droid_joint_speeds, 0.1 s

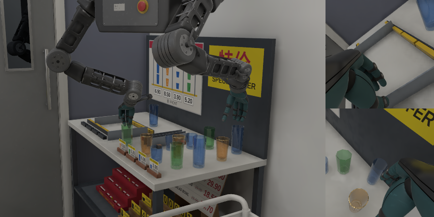R joints -58 2 17 138 32 -54 -11, 195 -283 189, -13 21 -97, 99 -2 -14, 96, tips 15 -12 123, 21 106 124, 4 106 125, -13 107 122. L joints -26 31 -37 111 -33 -86 114, 240 273 70, 4 6 -100, -48 -87 -7, 19, tips 15 -30 124, 24 -63 126, 6 -64 125, -10 -40 66. Torso joints 644. Base. Camera -1128 -829 519, 82 54 -20, 55 -83 1

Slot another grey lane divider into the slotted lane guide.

[0.00, 0.00, 0.00, 0.00, 0.00, 0.00, 0.00, 0.00, 0.000, 0.000, 0.000, 0.000, 0.000, 0.000, 0.000, 0.000, 0.000, 0.000, 0.000, 0.000, 0.04, -0.04, -0.01, -0.14, -0.01, 0.08, 0.04, 0.80, 0.000, 0.000, 0.000, 0.000, 0.000, 0.000, 0.000, 0.000, 0.000, 0.000, 0.000, 0.000, -0.001, 0.000, 0.000, 0.00]
